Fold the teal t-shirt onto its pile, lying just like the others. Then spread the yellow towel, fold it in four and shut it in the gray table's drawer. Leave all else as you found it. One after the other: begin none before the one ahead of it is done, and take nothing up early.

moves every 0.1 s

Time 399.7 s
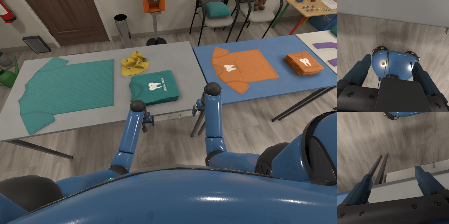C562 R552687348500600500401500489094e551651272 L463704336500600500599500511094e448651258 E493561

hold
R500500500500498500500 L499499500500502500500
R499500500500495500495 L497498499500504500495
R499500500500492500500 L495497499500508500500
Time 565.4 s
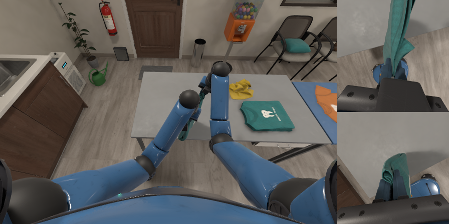C556 R551656388490596528587522456009e554636300 L528656345514596523588498452009e475642280 E500556

B497482505
B497480505
L500499499501500500500 B497478506
B497475506
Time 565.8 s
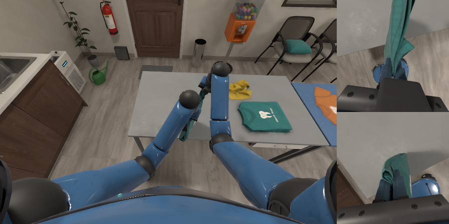C556 R552656388490596528587522456009e554636300 L528656345514596524588499452009e474642280 E500556

B497473507
B497471508
B496468508
B496466508
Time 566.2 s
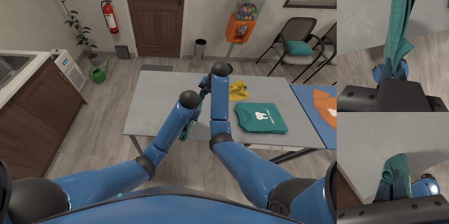C556 R552656388490596527587522456009e554636300 L528656345514596524588499452009e474642280 E500556

B496464509
B495462510
B495460511
B495459511
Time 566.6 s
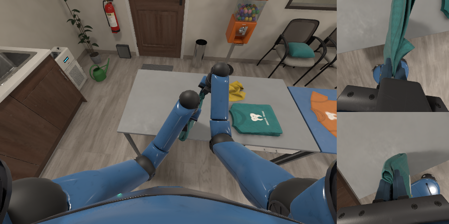C556 R551656388490596528587522456009e553636300 L528656345514596524588499452009e473642280 E500556

B495457511
B494455511
B494454512
B494452513
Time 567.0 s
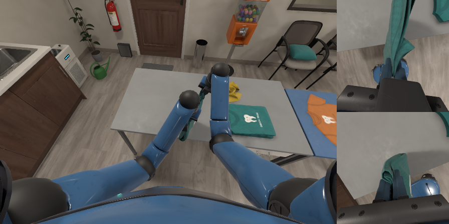C556 R551656388490596527587522456009e553636300 L528656345514596524588499452009e473642280 E500556

B495450513
B494449513
B494448513
B494447513
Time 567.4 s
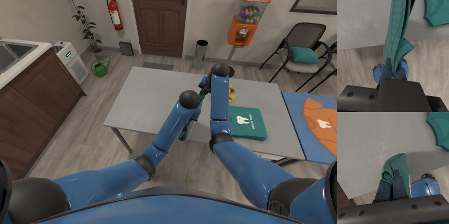C556 R551656388490596527587522456009e552636300 L528656345514596524588499452009e473642280 E500556

B494446514
B493445514
B493445514
B494444514
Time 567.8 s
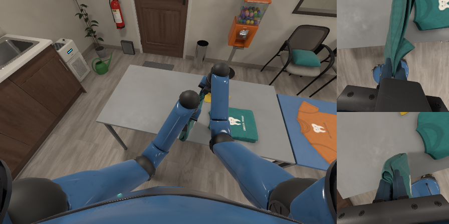C556 R551656388490596528587522456009e552636300 L528656345514596524588499452009e472642281 E500556

B494444515
B493443515
B493443515
B493442515
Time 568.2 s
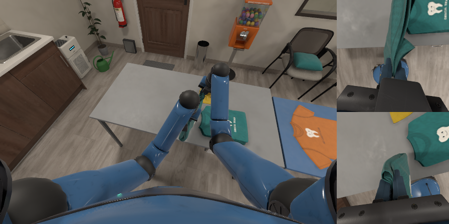C556 R551656388490596527587522456009e552636300 L528656345514596524588499452009e472642280 E500556

B493442515
B493443514
B494444514
B494444514
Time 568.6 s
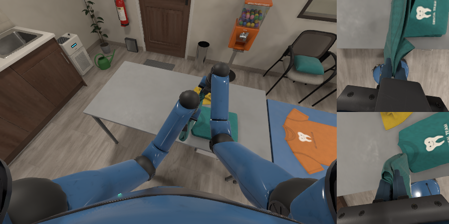C556 R551656388490596528587522456009e552636301 L528656345514596524588499452009e472642281 E500556

B494443515
B493444515
B493445514
B493446514
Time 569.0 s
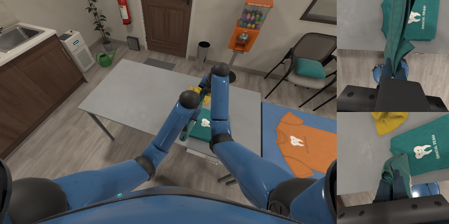C556 R551656388490596527587522456009e552636300 L528656345514596524588499452009e472642280 E500556

B494447514
B494448513
B494449513
B494450513
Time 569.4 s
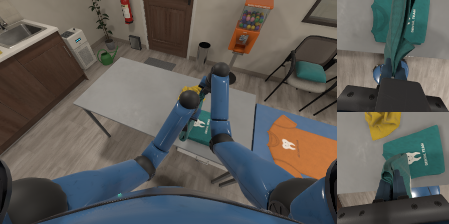C556 R551656388490596528587522456009e553636300 L528656345514596524588499452009e473642280 E500556

B494451513
B495452512
B495454512
B495456511
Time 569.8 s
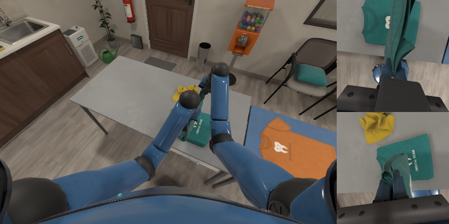C556 R551656388490596528587522456009e552636300 L528656345514596524588499452009e473642281 E500556

B494458511
B495460510
B495462510
B496463509
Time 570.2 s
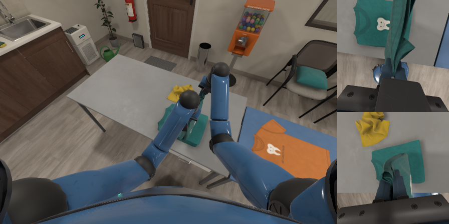C556 R551656388490596527587522456009e553636300 L528656345514596524588499452009e473642280 E500556

B496465509
B496468509
B496470508
B497472507
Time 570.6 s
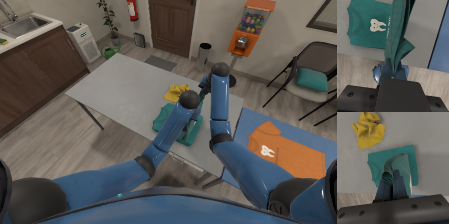C556 R551656388490596527587522456009e553636300 L528656345514596524588499452009e473642280 E500556

B497474506
B497476506
B497479506
B498482505
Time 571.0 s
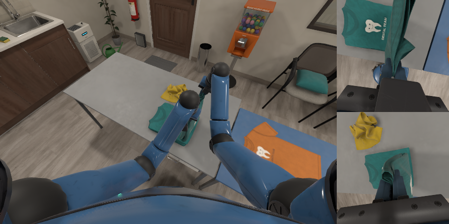C556 R551656388490596527587522456009e554636300 L528656345514596524588499452009e474642280 E500556

B498484504
B498486503
B498489503
B499492502
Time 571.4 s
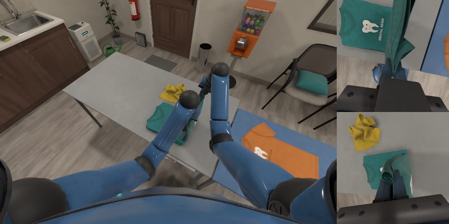C556 R551656388490596527587522456009e554636300 L528656345514596524588499452009e474642280 E500556

B499494502
hold
hold
hold
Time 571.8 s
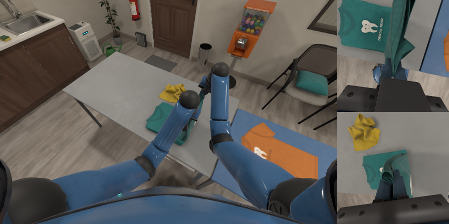C556 R551656388490596527587522456009e555636300 L528656345514596524588499452009e475642280 E500556

hold
hold
hold
hold
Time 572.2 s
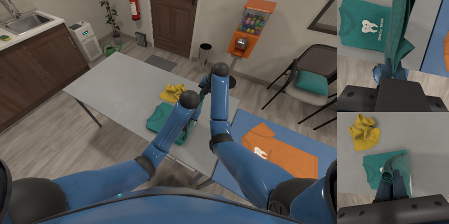C556 R551656388490596527587522456009e555636300 L528656345514596524588499452009e475642280 E500556

hold
hold
hold
hold
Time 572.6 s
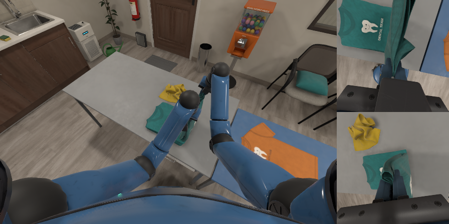C556 R551656388490596527587522456009e555636300 L528656345514596524588499452009e475642280 E500556

hold
hold
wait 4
R501502500 L501502500499500500500
R502505501499500500500 L502505501498500501500
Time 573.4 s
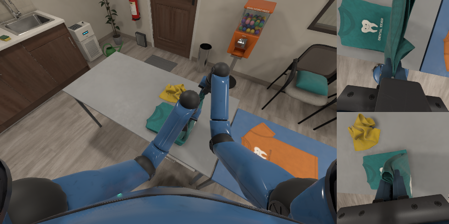C556 R552656388490596528587522456009e555636300 L528657345514596523588499452009e475642280 E500556

R503508502498499500500 L503507502498499502500
R503509503497499500500 L504509502497499502500
R503511504497499499500 L504511503496499502500
R503513504498499499500 L503512503496499502500
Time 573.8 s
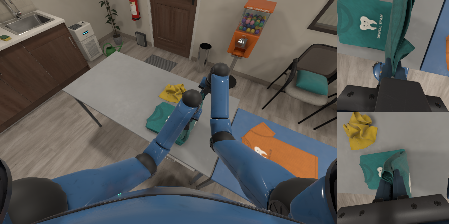C556 R553661389490597523587520456009e555635302 L530661346511598519588499453009e477641282 E500556

R498512504498500501500 L498512504497499502500
R494511504498500502500 L493511504497500502500
R491511504499499502500 L491511504497500501500
R490511504499499502500 L491511504497500501500
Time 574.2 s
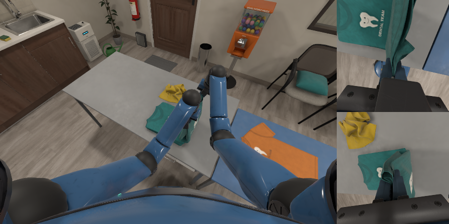C556 R551666391487597520587521456009e555634303 L528666348508599514589499453009e476640283 E500556

R490509505500500502500 L490509505498500501500
R490507505500500502500 L489507506498500501500
R489507506500499502500 L488507506
R488506506500499502500 L488507506499500501500
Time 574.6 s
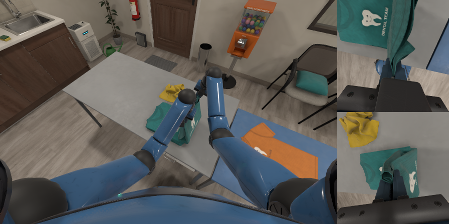C556 R546670394484597519587523456009e554632304 L523670350507599510588499453009e474641285 E500556

R488506506500500502500 L488507506498499502500
R488506506500500502500 L489506506
R488507506500500502500 L489506506498500501500
R489507506500499502500 L488507506498500501500
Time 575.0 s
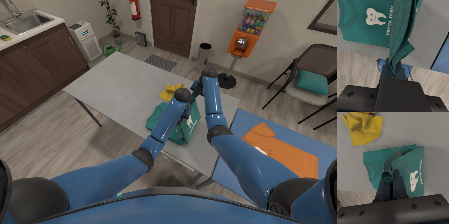C556 R541674397481596519586525455009e553630307 L518674353504600507589500453009e473640286 E500556

R489506507500499502500 L488506506499500501500
R488506506500500502500 L488507506498500501500
R488507505501500503500 L489508506
R489508506501499503500 L490508505499500501500
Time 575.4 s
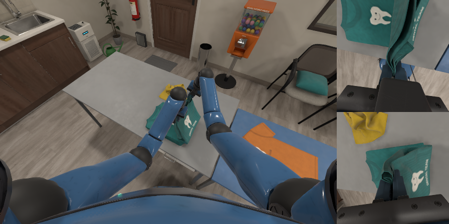C556 R536677399478596519585528456009e551628309 L513677356503600505588499453009e471640288 E500556

R491509505500499503500 L489509505
R491509505501500503500 L490509505499500501500
R491510505501500503500 L491510505
R491510505501500504500 L491510505499499501500
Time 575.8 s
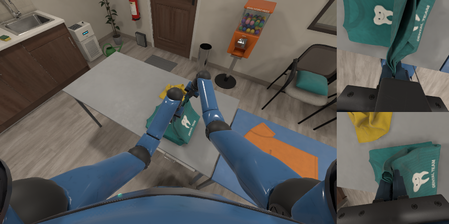C556 R532682402474594519584532457009e550626311 L509681359502600504588500453009e469640289 E500556

R491509505501500504500 L491510504
R491510505501499503500 L491510505499500500500
R490510505501499503500 L490511505
R490510505501500504500 L490510505499500501500
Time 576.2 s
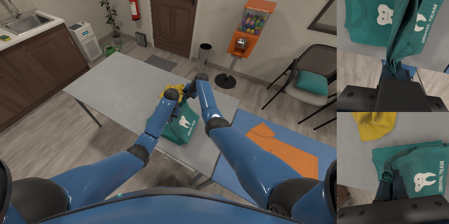C556 R528686404468593520582537457009e550624313 L504686361501600502588500453009e468640290 E500556

R491508504501500504500 L492509504
R493508503 L493508504
R494506503501500502500 L494506502499500500500
R496503502 L496504501
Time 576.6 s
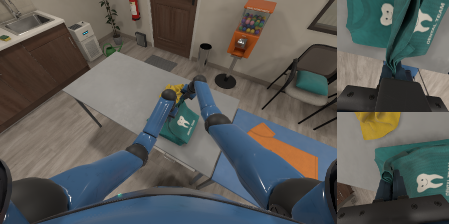C556 R524690406465591521581541458009e549621315 L501690363500600500588500453009e467640291 E500556

L498502501
R500500500 L499500500
R500500500500500501500
hold
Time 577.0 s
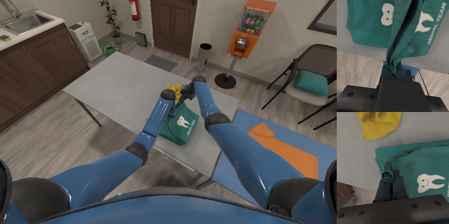C556 R524691407464591521580542458009e549620316 L501691363501600500588500453009e467640291 E500556

hold
hold
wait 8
R501499499 L501500499
R501499498 L502500498 B501501500
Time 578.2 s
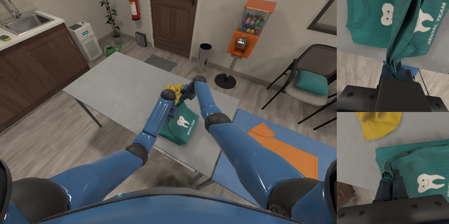C556 R524691406464591521580542458009e549620316 L501691363500600500588500453009e467640291 E500556

R502500497 L502499497 B503502500
R502500497 L502499496 B504502500
R502500496 L502500496 B504503500
R503500496 L503500496 B504504500
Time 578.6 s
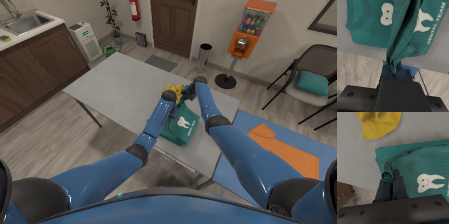C556 R525691405464591521580542458009e550623314 L502691362500600500588500453009e467640290 E500556

R504499494 L504499495 B505504500
R505499493 L505499493 B506504500
R506499493 L505500492 B507505501
R506500492 L506500492 B508506501
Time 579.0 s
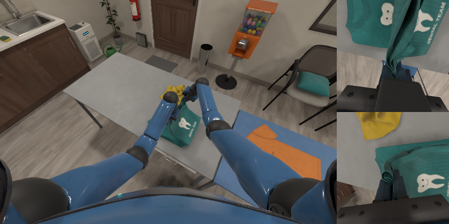C556 R527690402464591521580542458009e551627311 L504691359500600500588500453009e467641288 E500556

R506500492 L506500492 B509506500
R506501491 L506500491 B509506500
R507500491 L507500490 B509507500
R508499489 L508499490 B510508500
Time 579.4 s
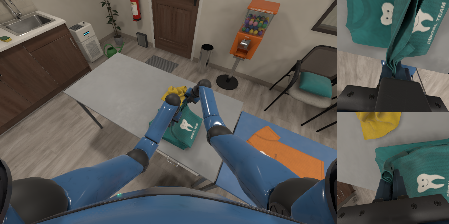C556 R530691398464591521580542458009e552631306 L507691355500600500588500453009e468642285 E500556

R508499489 L508499489 B510508500
R508500489 L508500488 B511508500
R508500489 L508500488 B511508500
R509499488 L509500489 B512509500
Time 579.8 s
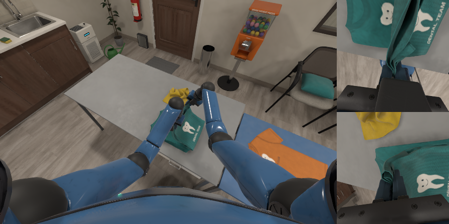C556 R534690393464591522580542458009e554635301 L511691350500600500588500453009e468644283 E500556

R509500487 L509500488 B512509501
R509500487 L510499487 B513509501
R510500487 L509500487 B513509500
R510500487 L510500486 B513510500
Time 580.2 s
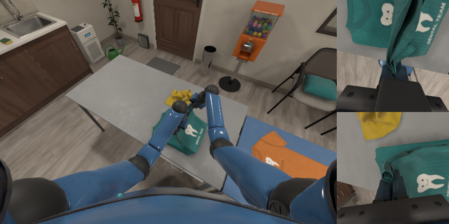C556 R538691387464591521580542458009e556639295 L515691344500600500588500453009e469645280 E500556

R510499487 L510499486 B513510500
R510499486 L510499487 B513510500
R510500486 L510500487 B513510500
R510500486 L510500486 B514510500
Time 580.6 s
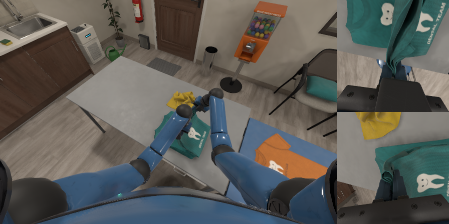C556 R543691381464591521580542458009e557643289 L519691338500600500588500453009e470646277 E500556

R510500487 L510500486 B514510500
R510500487 L510500486 B513510501
R510500487 L510500487 B513510501
R510499486 L510499486 B513510500
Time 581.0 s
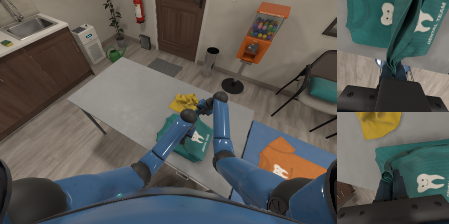C556 R547691375464591521580542458009e558646284 L524691332500600500588500453009e471646274 E500556

R510499486 L509499486 B513509500
R509500487 L509500487 B513509500
R509500488 L509500488 B512509500
R509500488 L509500488 B512509500
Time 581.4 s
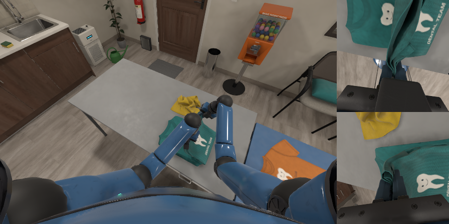C556 R551691370464591521580542458009e559648279 L528691327500600500588500453009e471647271 E500556

R508499488 L509500488 B512509501
R508499488 L508499488 B511508501
R508500490 L508499489 B510508500
R508500489 L508499490 B510508500
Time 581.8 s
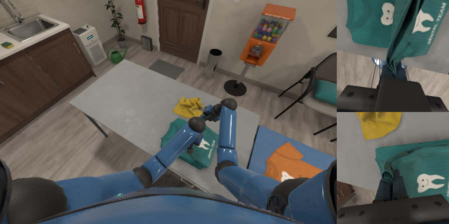C556 R555691364464591521580542458009e560649274 L532691321500600500588500453009e472647269 E500556

R508499490 L508499490 B510507500
R507499491 L507500491 B509506500
R506500491 L506500491 B508506500
R506500492 L506500492 B508506500
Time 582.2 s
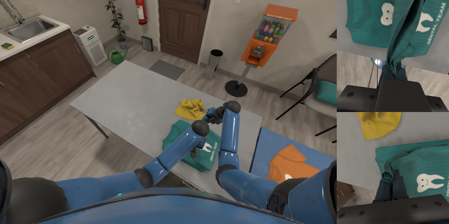C556 R558691360464591521580542458009e560650271 L535691317500600500588500453009e473647268 E500556

R505499493 L505499493 B507505500
R504500493 L504499493 B506505500
R504500494 L504500494 B506505500
R504499495 L504500494 B505504500
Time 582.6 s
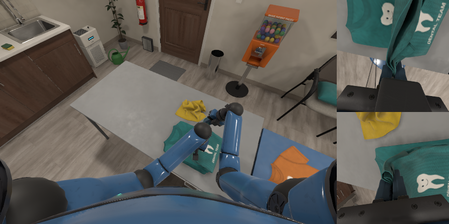C556 R560691357464591521580542458009e560651269 L537691314500600500588500453009e474647267 E500556

R503499496 L503499496 B504503500
R503500497 L503499497 B503502500
R502500497 L502500497 B503502500
R501499498 L502500497
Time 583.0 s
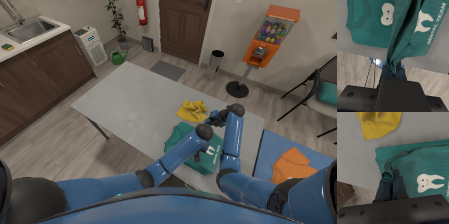C556 R561691356464591521580542458009e560651268 L538691313500600500588500453009e474647267 E500556

R501499499
hold
hold
hold
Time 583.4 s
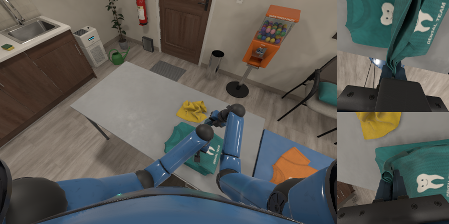C556 R562691356464591521580542458009e560651268 L538691313500600500588500453009e474647267 E500556

hold
hold
hold
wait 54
R498501501 L498501501
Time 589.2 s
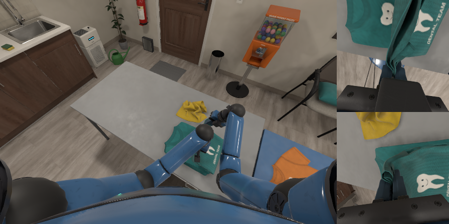C556 R562691356464591521580542458009e560651268 L538691313500600500588500453009e474647267 E500556

R496502502499500499500 L496502502
R494503503499500498500 L494503503
R492504504499500497500 L492505504499500499500
R490506505498500497500 L489506504
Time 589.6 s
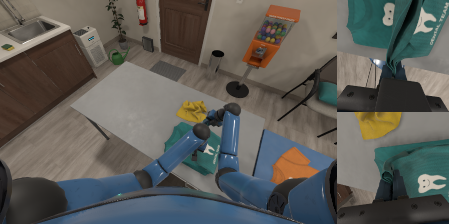C556 R558693357467592519582538457009e559651269 L535693314501600499588499453009e472648267 E500556

R489506505498500496500 L488506505500500499500
R489506505498500496500 L489506506500500499500
R489506505498500497500 L490506506
R489506505499500497500 L489507505499500499500
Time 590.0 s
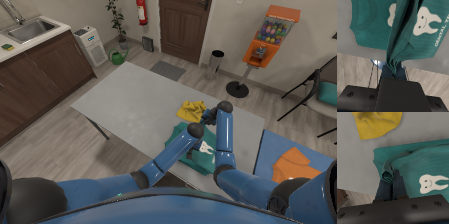C556 R554696360472595516583532455009e558650272 L531695317503600499588497453009e469649266 E500556

R489506505499500496500 L489507505
R490506505498500496500 L489506505
R489506506498500497500 L489506505500500499500
R489506505498500497500 L489507505499499499500
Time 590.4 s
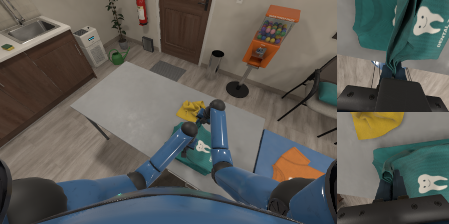C556 R549699362477596513585526454009e556649275 L525699319504600498588495453009e466650266 E500556

R490506505498499496500 L490507505499499499500
R490507505498500496500 L491507505499500498500
R491509504498500497500 L491508504499500498500
R491509504499500497500 L490509504499500498500
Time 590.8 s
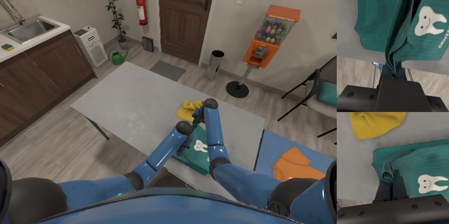C556 R545702365482598510586520454009e554648278 L521702321507600496588492453009e463651265 E500556

R490508504499500497500 L490509504499500498500
R490509504498500497500 L490509504499500498500
R491509504498500497500 L491509504499500498500
R491508504498500496500 L491509504499500498500
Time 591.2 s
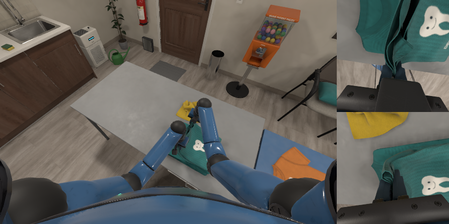C556 R540707366487599508587515453009e552647282 L517707323510599494588489453009e461651265 E500556

R491509504498500496500 L491509504499500498500
R491509505498500497500 L491509505499500498500
R491508504498500497500 L490509504499500498500
R491509504498499497500 L490509504499499498500
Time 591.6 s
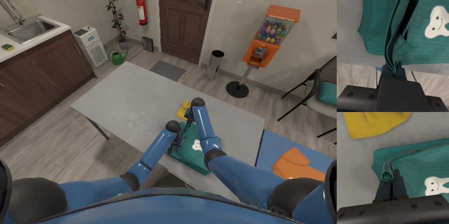C556 R536711368492600504588509453009e549644286 L513711325513599493587485453009e459651265 E500556

R491509504499500496500 L491509504499499498500
R492510504499500496500 L492510504498500497500
R493510504498500497500 L493510504498500497500
R493510503498500497500 L493510504498500497500
